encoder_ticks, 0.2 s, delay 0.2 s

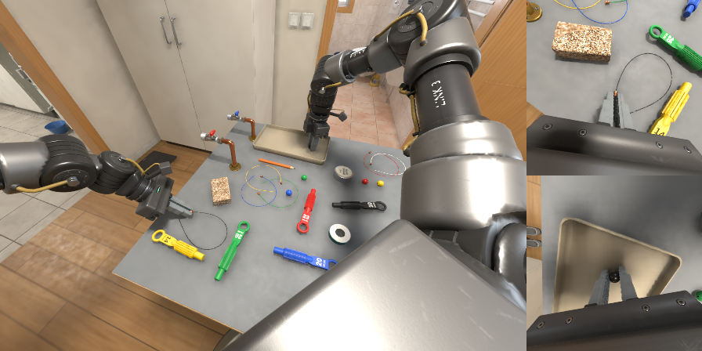R joints -55 138 18 83 -46 30 56, 545 -526 18, 0 0 -100, -94 34 0, 18. L joints 106 13 -124 94 -26 31 -112, 497 -11 19, -25 -52 -82, -90 43 0, 5. Torso joints 591. Base. Head -31 46. Camera 119 -42 487, 59 -36 -72, -52 -86 0
1422,3616,2255,2989,1528,2393,2690,18,3254,2197,637,3120,1754,2398,771,5,591,0,0,2048,1694,2572

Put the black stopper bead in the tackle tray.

1422,3616,2255,2989,1528,2393,2690,34,3255,2197,637,3121,1754,2398,771,24,591,0,0,2048,1695,2572
